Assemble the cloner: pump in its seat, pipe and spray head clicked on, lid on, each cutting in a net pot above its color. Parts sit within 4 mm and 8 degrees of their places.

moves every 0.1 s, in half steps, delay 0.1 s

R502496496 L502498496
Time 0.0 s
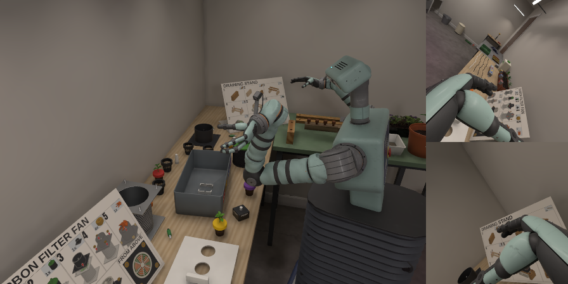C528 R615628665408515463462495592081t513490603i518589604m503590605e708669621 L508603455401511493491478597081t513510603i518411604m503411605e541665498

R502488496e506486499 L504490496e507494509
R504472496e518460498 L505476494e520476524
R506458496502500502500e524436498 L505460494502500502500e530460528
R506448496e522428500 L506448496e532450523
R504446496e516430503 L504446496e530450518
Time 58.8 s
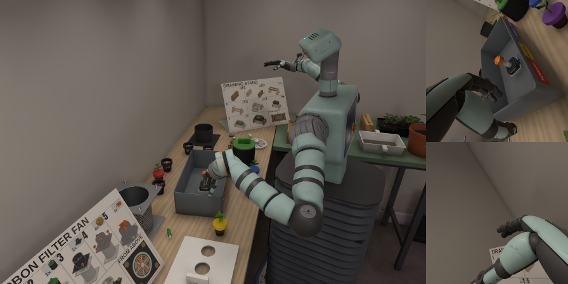C528 R579609685408515463462495592081t513490603i518589604m503590605e680639641 L497669477470595495521502402046t513490604i521432605m506431605e563641409

L510500395495516514500
L510500395497516514500
L512502395497516514500
L512502393497516514500e547516510
L510502395497516514500e533514510
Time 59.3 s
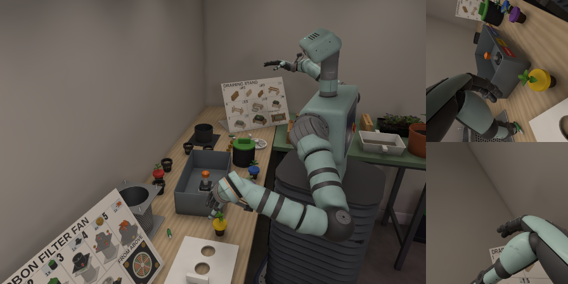C528 R579609685408515463462495592081t513490603i518589604m503590605e680640641 L499669449456590499505501400046t513490604i521432605m506431605e584644409

L510506397497516514500e523508506
L510512397499516514500e514508505
L511522403499516514500e506510506
L509536411499516512500e497516508
L508550419501514512500
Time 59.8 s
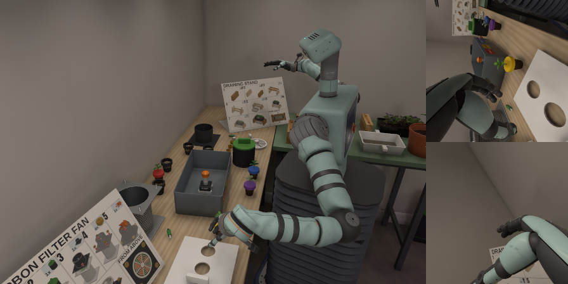C528 R579609685408515463462495592081t513490603i518589604m503590605e680640641 L501672422444582507488500401046t513490604i521432605m506431605e590647411

L505556431501512512500
L502554448501510508500
L499544464500508506500
L498530480
L497516492498502500500
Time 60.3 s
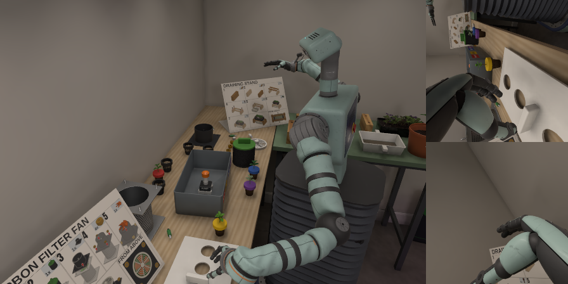C528 R579609684408515463462495592081t513490603i518589604m503590605e680639641 L501685407437576515478501402046t513490604i521432605m506431605e584652413

L500506498
hold
hold
hold
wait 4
L494504502t500495500i499505500m500504500
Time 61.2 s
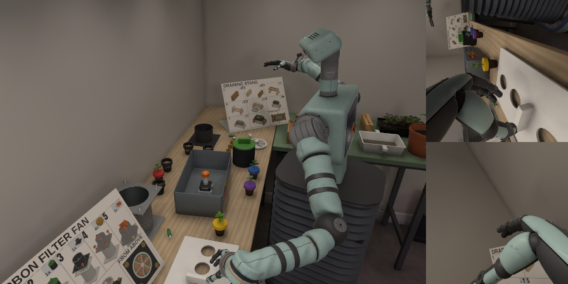C528 R579609685408515463462495592081t513490603i518589604m503590605e680639641 L501686407438577514477500403046t513490604i521432605m506431605e583653413

L486514505t500494500m500505500
L476524506i500505500
L471530508i500501500m500501500
L469534508t501489498i500505499m500504499
L469534508t500497500i500502500m500501500
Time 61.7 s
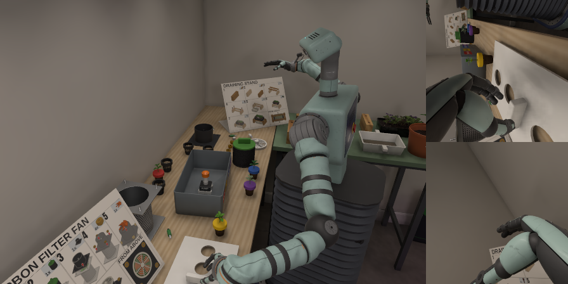C528 R579609685408515463462495592081t513490603i518589604m503590605e680639641 L495693408438577515477500403036t513484604i520437605m505436605e578656415

L476526506t501489498i499507499m500506499
L486514503t499505501i500498501m500500501
L494504502
L500500500
L502498500500500502500
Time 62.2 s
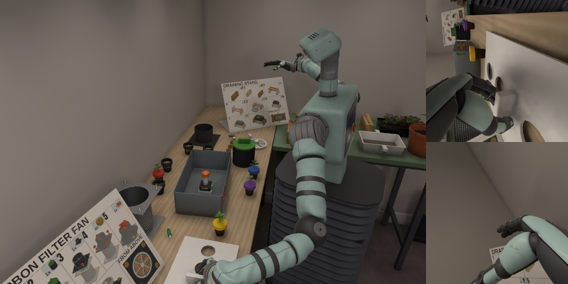C528 R579609685408515463462495592081t513490603i518589604m503590605e680639641 L491698410438577514477500403031t513482604i520438606m506438605e572659417

hold
hold
Lt500497500i500504500m500503500
Lt500491500i500510500m500509500
Lt500487500i500513500m500512500
Lt500497500i500502500m500502500
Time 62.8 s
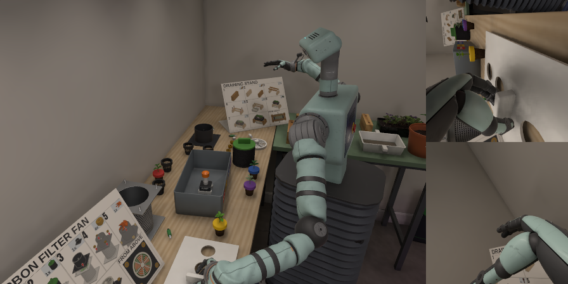C528 R579609685408515463462495592081t513490603i518589604m503590605e680639641 L491698410437576515477500403028t513481605i520441606m506441606e572659417

Lt501493498i500504498m500503498
Lt500497500i500504500m500504500
Li500505500m500505500
Lt500503500i500501500
Lt501496499i499502499m500500499
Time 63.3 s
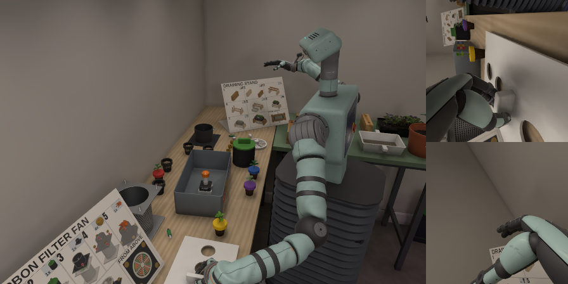C528 R579609685408515463462495592081t513490603i518589604m503590605e680639641 L491698410437576515477500403012t513473605i520449606m506449605e572659417

Lt501489496i499504498m499502498
L500496500t502483494i499506497m499505497
L500488500
L500476500i499508497m500506497
L502456500t501487496
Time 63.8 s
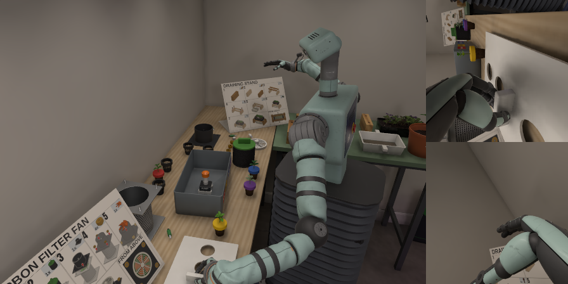C528 R578609684408515463462495592081t513490603i518589604m503590605e680639641 L491697410437576515477500403009t514471603i520449605m505449605e572658417

L502434502
L503414508t500487496
L503404516
L502402530
L502410548
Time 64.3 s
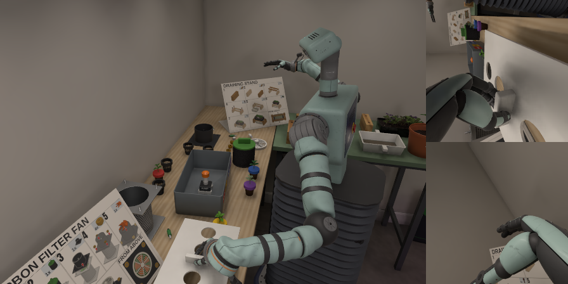C528 R579609684408515463462495592081t513490603i518589604m503590605e680639641 L491677412437577514477499403009t513472604i520450605m505449604e576651412

L501426566502498500500
L502442582
L503460594500498502500
L504474600500498502500
L502486606502498500500
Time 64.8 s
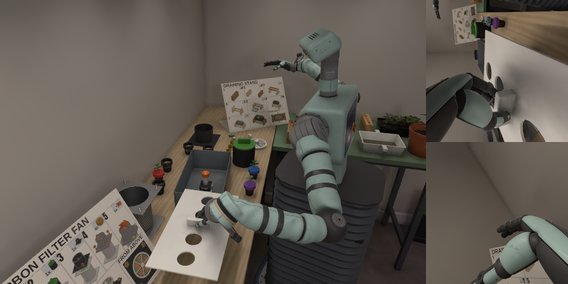C528 R579609685408515463462495592081t513490603i518589604m503590605e680639641 L491662433437577512479499402009t513472604i520450605m505449604e580646410

L502494608e489524511
L502498610502498502500e483528513
L502498610e475522512
L504496610e467514511
L504494610502498500500e457512509
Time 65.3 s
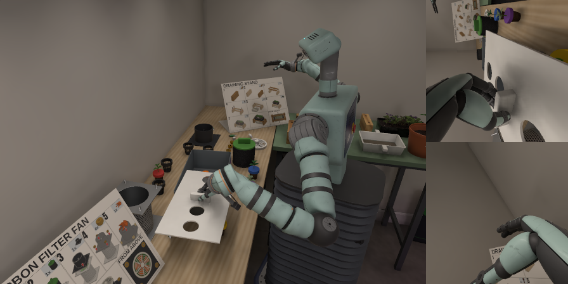C528 R578609685408515463462495592081t513490603i518589604m503590605e680640641 L492661463437576511482499402009t513472604i520450605m505450604e576652412

L502496610
L502496610
L502494610502498502500e425506522
L502496608e418508530
L502496608500498500500e407506539
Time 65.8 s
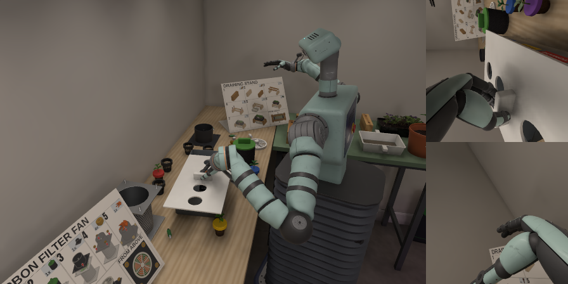C528 R578609685408515463462495592081t513490603i518589604m503590605e680639641 L492661494436577510484499401009t513472604i520450605m505449604e560653416

L502496608500498500500t500486495m500506498e404510552
L504504602502498502500
L503512594
L502518574
L502520554500500500500
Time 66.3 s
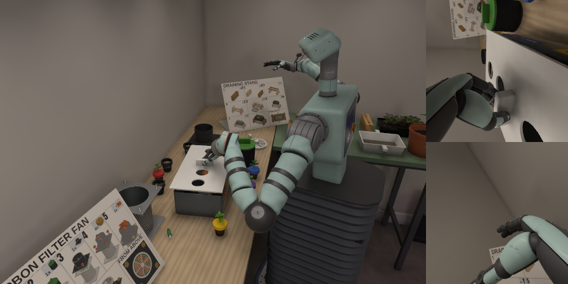C528 R578609685408515463462495592081t513490603i518589604m503590605e680639641 L493664522436576509486499401009t513471604i520450605m506449605e537657430

L502518532
L503512516
L502504506
hold
hold
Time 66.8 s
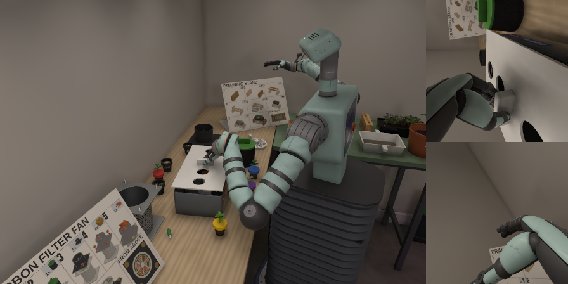C528 R579609685408515463462495592081t513490603i518589604m503590605e680639641 L493668528436577508486499401009t513471604i520450605m506449605e534662438

hold
hold
L502496496
hold
hold
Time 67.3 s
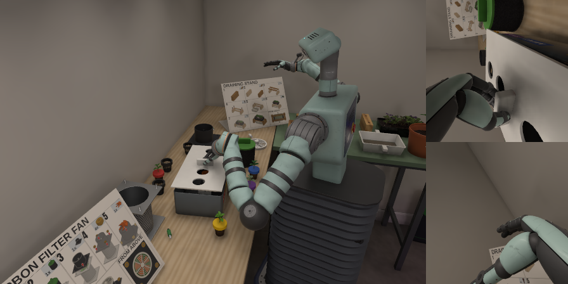C528 R579609685408515463462495592081t513490603i518589604m503590605e680639641 L493668528436577509486499401009t513471604i520450605m506449605e534662438

hold
L502498498502498502500
L502500498e508514505
L502502498502498502500
L502504498502496502500
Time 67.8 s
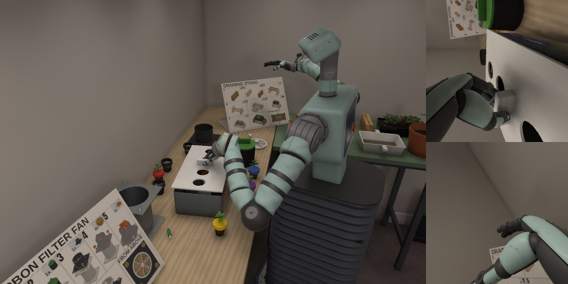C528 R579609685408515463462495592081t513490603i518589604m503590605e680640641 L493669528436576509487500401009t513471604i520450605m506449605e535664438

L502504498502496502500
L502504498502498502500
L502506498
L502506498
L502506498
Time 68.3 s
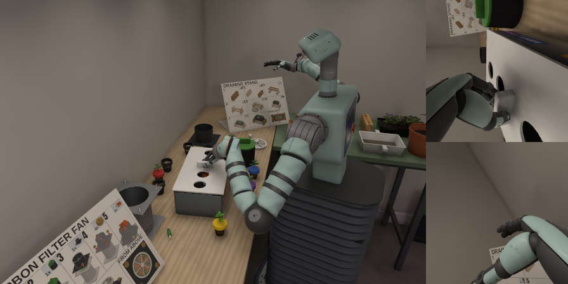C528 R579609685408515463462495592081t513490603i518589604m503590605e680640641 L493671528434575508489501401009t513471604i520450605m506449605e538666438

L502506498
L502504498
L502502498
L502500498
L502500498
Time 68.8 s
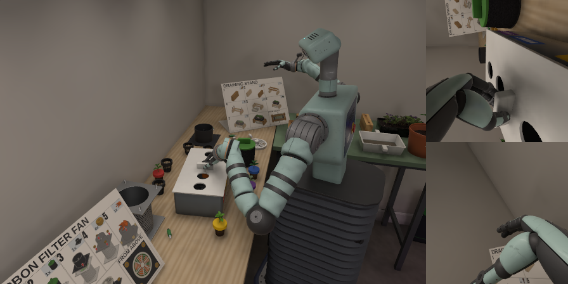C528 R579609685408515463462495592081t513490603i518589604m503590605e680640641 L493673528434575508489502401009t512471604i520450605m506449605e539667438

hold
hold
L502496498
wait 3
L502496498
Lt502486495i498507498
hold
hold
L500498498t501490497i499505499m499505498
Lt500497499i500501499m500501499
Lt500501500i500499500m500499500
Lt500501500i500499500m500499500
Lt500502500i500498500m500498500
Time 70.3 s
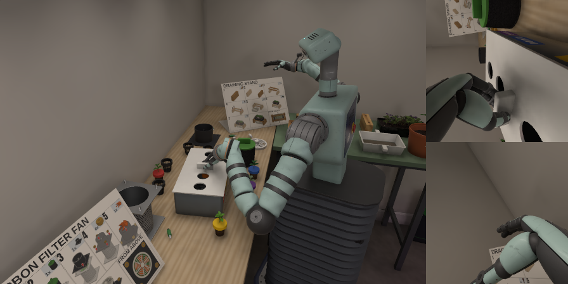C528 R579609685408515463462495592081t513490603i518589604m503590605e680640641 L493673528434575508489501401012t513473604i520449605m506448605e539667438

Lt500502500i500497500m500497500
Lt500507500i500494500m500494500
Lt500512500i500488500m500489500
Lt500516500i500484500m500485500
Lt500518500i500482500m500482500
Lt500515500i500486500m500486500
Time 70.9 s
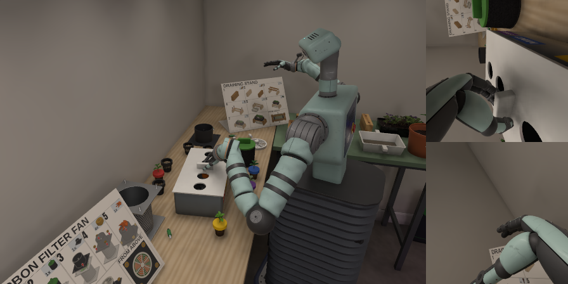C528 R579609685408515463462495592081t513490603i518589604m503590605e680640641 L493673528434575508489501401034t512484604i520437605m506437605e539667438

hold
hold
hold
L502496498m499499500
L502490498
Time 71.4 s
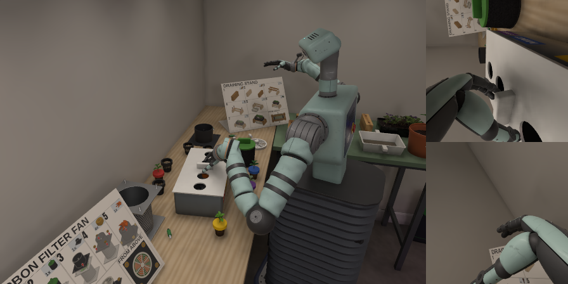C528 R579609685408515463462495592081t513490603i518589604m503590605e680640641 L493673528434575508489501401063t512499604i520423605m506423605e539667438

L498480500
L490468505500502500500
L481458514500506498500
L468456527500510496500
L455460540500512494500e437470539
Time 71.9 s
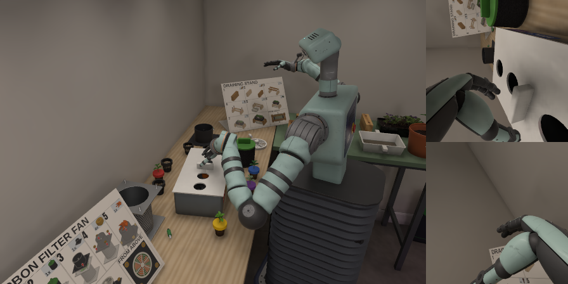C528 R579609685408515463462495592081t513490603i518589604m503590605e680640641 L490666531435576510486501401063t512499604i520423605m505423605e533663440

L442470551500516494500e440476553
L434484557500518494500e445480562
L430494560498518494500e451484568
L430504560498520494500e458486573
L434516557498520494500e466492575
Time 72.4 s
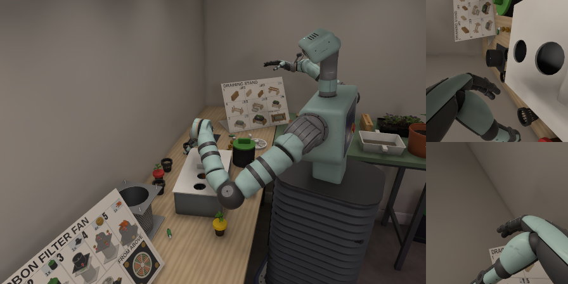C528 R578609685408515463462495592081t513490603i518589604m503590605e680640641 L472662546443580518470500404063t512499604i520423605m505423605e516656455

L438530555498518494500
L444544548498518494500
L449552542498516494500
L458552533498512496500
L470544524498510498500
